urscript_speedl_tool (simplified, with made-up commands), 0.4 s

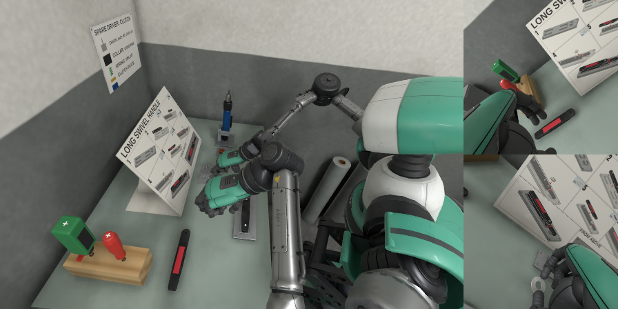R 25 622 549, -7 100 1, -99 -7 8, 9, tips 18 30 106, 18 63 108, 6 45 64, -10 41 58, -22 41 52. L 11 451 301, 0 100 1, 100 0 -8, 42, tips 15 -17 125, 23 -75 125, 6 -74 125, -10 -40 66, -22 -39 59. Base. Camera 661, 6 67 74, 100 -9 0

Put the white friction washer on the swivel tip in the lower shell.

right: speedl(in_tool([0.069, -0.187, -0.027, 0.00, 0.01, -0.02]), a=5)
right: rq_move(255)
right: set_thumb([0.000, 0.000, 0.000])
right: set_index([0.000, 0.000, 0.000])
right: set_middle([0.000, 0.000, 0.000])
right: set_ring([0.000, 0.000, 0.000])
right: set_little([0.000, 0.000, 0.000])
left: speedl(in_tool([-0.067, -0.134, 0.196, 0.00, -0.01, 0.00]), a=5)
left: rq_move(189)
left: set_thumb([0.003, -0.028, -0.005])
left: set_index([0.000, 0.023, -0.003])
left: set_middle([0.000, 0.020, -0.005])
left: set_ring([0.000, 0.000, -0.005])
left: set_little([0.001, -0.001, -0.004])
set_base([0.000, 0.000, 0.000])
